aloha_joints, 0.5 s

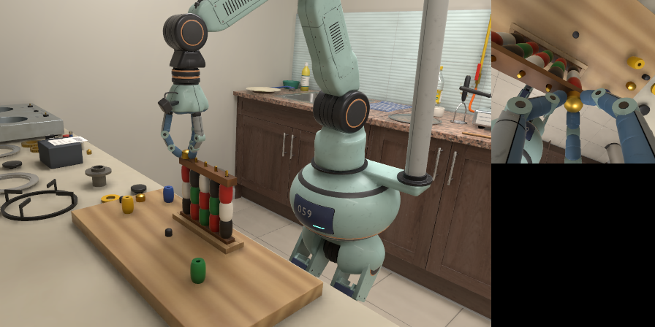R joints 10 13 102 2 59 80, 447 -74 203, -1 1 -100, -2 -100 -1, 19, tips 0 -17 146, 16 10 147, -14 8 146. Torso joints 279. Base. Camera 909 625 450, -64 -70 -31, -74 67 4
[0.168, 0.220, 1.772, 0.032, 1.025, 1.403, 0.13, 0.000, -0.017, 0.146, 0.016, 0.010, 0.147, -0.014, 0.008, 0.146, 0.279, 0.000, 0.000, 0.000]

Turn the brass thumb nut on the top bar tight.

[0.163, 0.217, 1.772, 0.022, 1.028, 2.505, 0.03, 0.000, -0.005, 0.140, -0.001, -0.001, 0.138, 0.001, 0.000, 0.138, 0.279, 0.000, 0.000, 0.000]
